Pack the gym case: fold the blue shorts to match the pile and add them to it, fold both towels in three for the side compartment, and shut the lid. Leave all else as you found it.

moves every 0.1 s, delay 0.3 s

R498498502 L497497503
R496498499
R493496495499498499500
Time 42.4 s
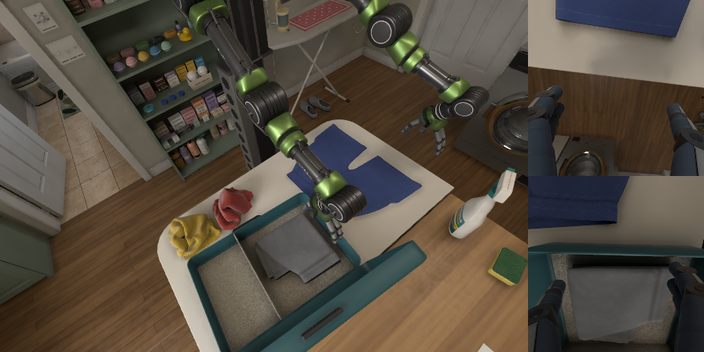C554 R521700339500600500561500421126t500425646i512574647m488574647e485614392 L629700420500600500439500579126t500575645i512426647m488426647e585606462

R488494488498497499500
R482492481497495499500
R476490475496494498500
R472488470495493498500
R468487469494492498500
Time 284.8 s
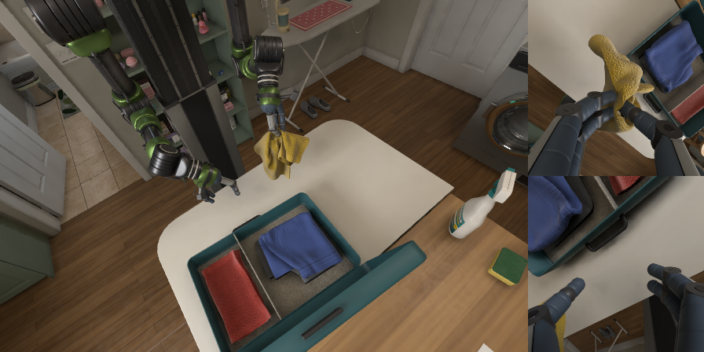C554 R446680365522598498402522499080t500451646i512548647m488548647e370634438 L498645401512598484475487404000t500510646i512492648m488494647e468638495

B500563500
B500559500
B500555500
L498499499 B500551499
B500546499
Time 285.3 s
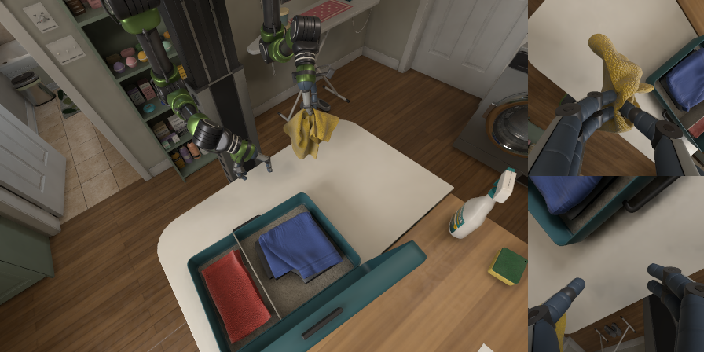C554 R474680386522598498402522499080t500451646i512548647m488548647e397634459 L525645422512598484475487404000t500510646i512492648m488494647e496638516

B500541499
B500535500
B500529500
B500523500
B500517500
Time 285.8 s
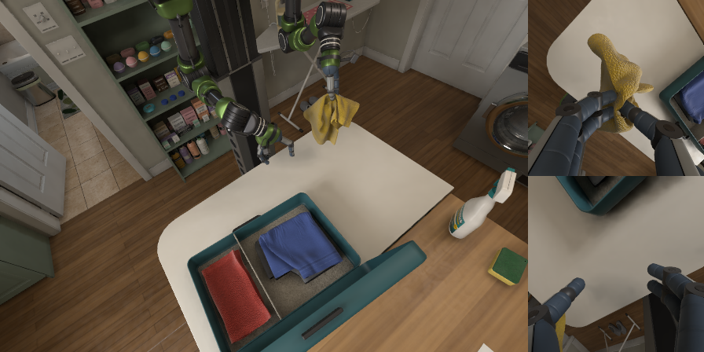C554 R492680401522598498402522500080t500451646i512548647m488548647e416634474 L544645436512598484475487404000t500510646i512492648m488494647e515638530

B500510500
hold
hold
hold
hold
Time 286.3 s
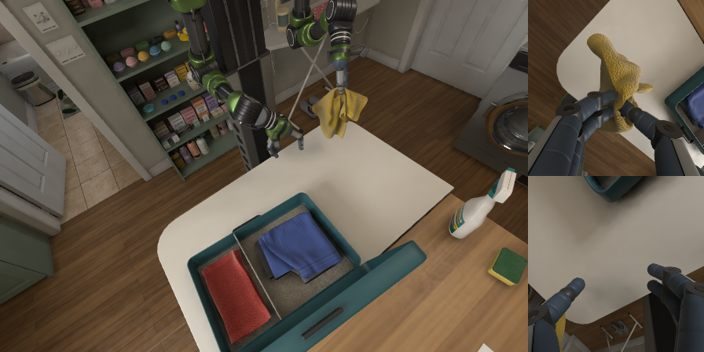C554 R498680405522598498402522500080t500451646i512548647m488548647e422634479 L550645441512598484475487404000t500510646i512492648m488494647e521638535

hold
L503498499
L506495495499500500500
L510492489499500499500
L513489484498500499500
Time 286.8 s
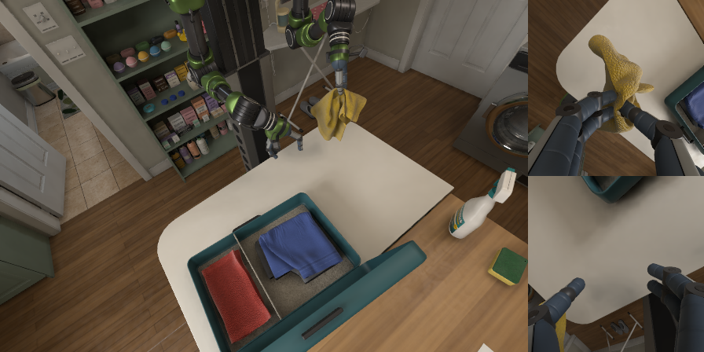C554 R498680405522598498402522500080t500451646i512548647m488548647e422634478 L549645440512598484475487404000t500510646i512492648m488494647e521638534

L516487480
L519485477498500498500
L521484476498500498500
L521484476498500498500
L521483476498500498500
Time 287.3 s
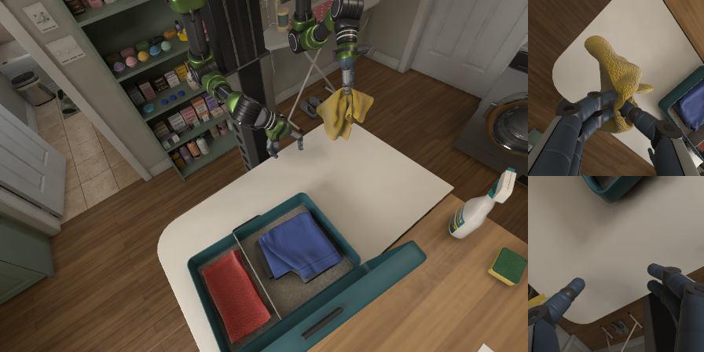C554 R498680405522598498402522500080t500451646i512548647m488548647e422634478 L555640433513597482474485404000t500510646i512492648m488494647e525639524

L520483476498500498500
L520483476497500498500
L520484476
L521484476497500498500
L520484477
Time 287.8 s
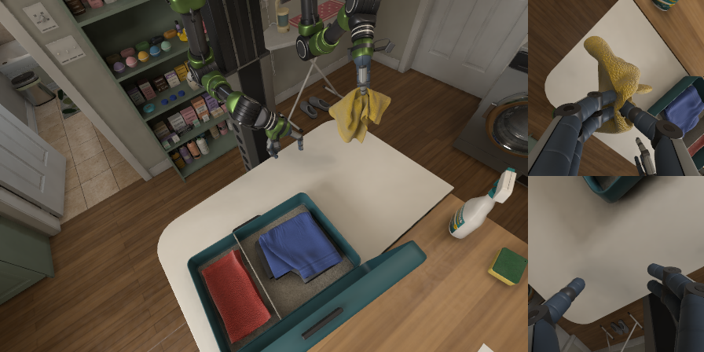C554 R498680405522598498402522500080t500451646i512548647m488548647e422634478 L565633421516596479474483405000t500510646i512492648m488494647e532639508

L519485479498500498500
L516486481498500499500
L513488485498500499500
L509491490498500499500
L505495495
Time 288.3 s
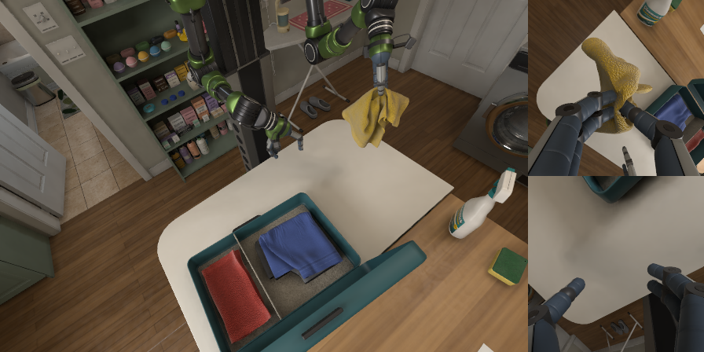C554 R498680405522598498402522500080t500451646i512548647m488548647e422634478 L574627410517595476473481406000t500510646i512492648m488494647e539636496

Lm500527484
hold
hold
hold
hold
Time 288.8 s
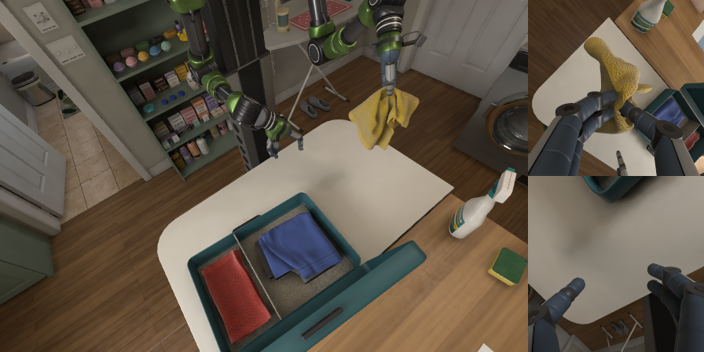C554 R498680405522598498402522500080t500451646i512548647m488548647e422634479 L576625408518595475473480406000t500510646i512492648m488494647e541635493

hold
L499499502
hold
hold
hold
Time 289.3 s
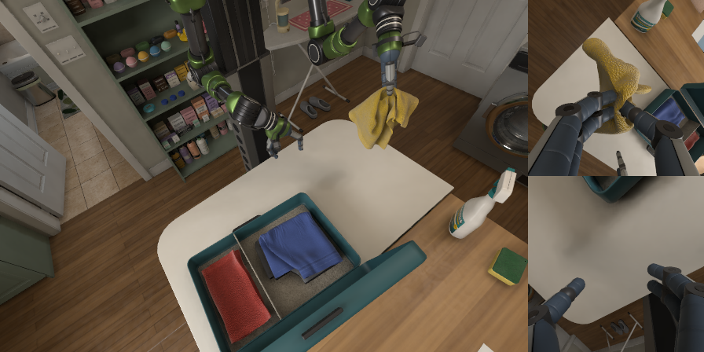C554 R498680405522598498402522500080t500451646i512548647m488548647e422634479 L576625408518595475473480406000t500510646i512492648m488494647e541635493

hold
hold
hold
hold
hold
